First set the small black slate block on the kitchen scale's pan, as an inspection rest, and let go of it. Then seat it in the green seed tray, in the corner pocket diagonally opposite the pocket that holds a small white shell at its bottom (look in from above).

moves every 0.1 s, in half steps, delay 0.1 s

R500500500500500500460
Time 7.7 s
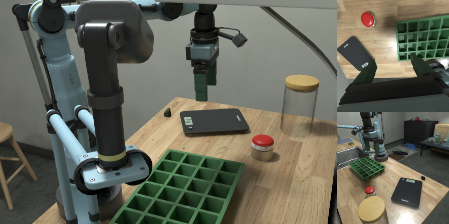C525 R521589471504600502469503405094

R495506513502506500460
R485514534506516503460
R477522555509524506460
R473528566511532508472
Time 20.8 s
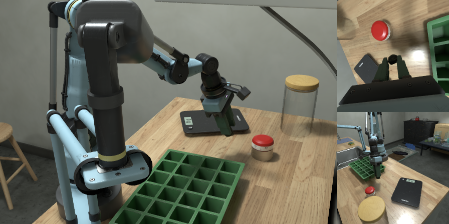C525 R538624479527595514456525414025

R489498384478490530500
R489500388480490531500
R490506404484490530500
R491510427489492524500
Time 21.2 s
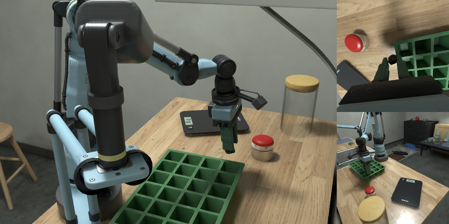C525 R536624457507600503460505409025

R496508458493496517500
R499504484
hold
R500500500
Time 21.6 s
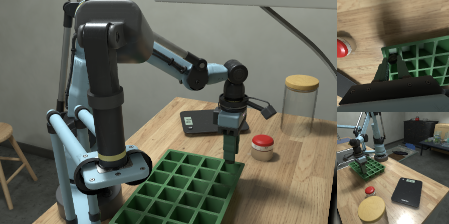C525 R535625451500600499461499408025

hold
R500506500
R500520500
R500532500
R500538500
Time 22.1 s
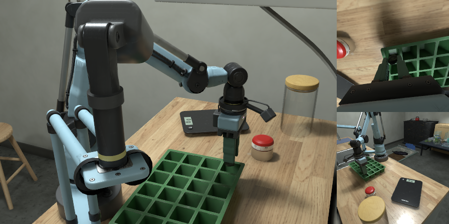C525 R535629451500600500461499408025

R500532500
R500518500
R500508500500500500510
R500502500500500500509
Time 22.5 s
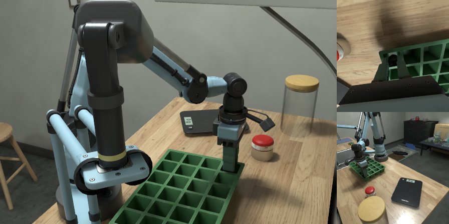C525 R535634451500600500461499408025

hold
hold
hold
hold
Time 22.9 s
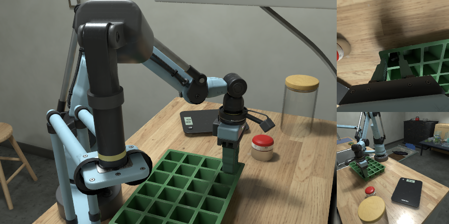C525 R535634451500600500461499408034

hold
hold
R500474500501500492500
R498446500503500484540
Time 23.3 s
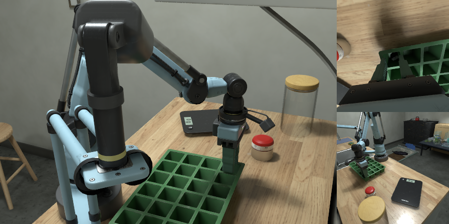C525 R535632451501600500461500408034

R490424498504500476540
R484414497508500471540
R478412496508500467540
R474418495506500467540
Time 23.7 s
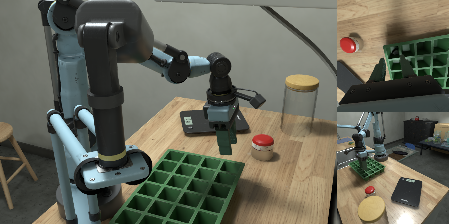C525 R533615451520598504462512408055

R474428495506500471539
R478440496504500476500
R486464497503500486500
R494486499501500494500
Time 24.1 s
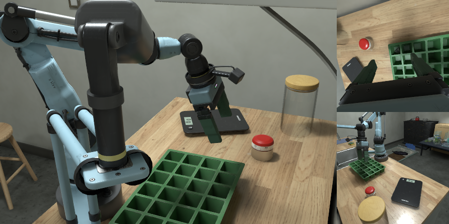C525 R528603450536593507465520409094

R500498500
hold
hold
hold
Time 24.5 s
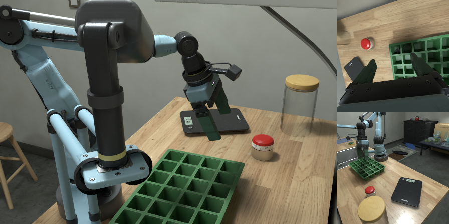C525 R528603450537593507465521409094

hold
hold
hold
hold
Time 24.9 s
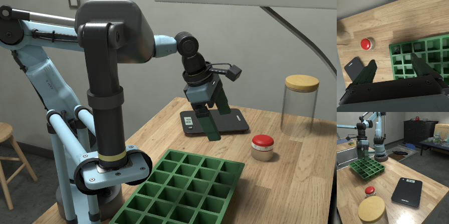C525 R528603450537593507465521409094

hold
hold
hold
hold
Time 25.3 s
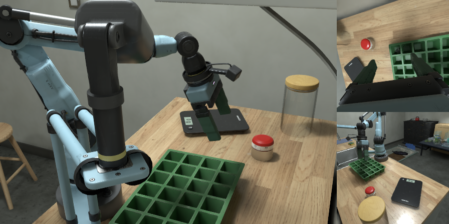C525 R528603450537593507465521409094

done
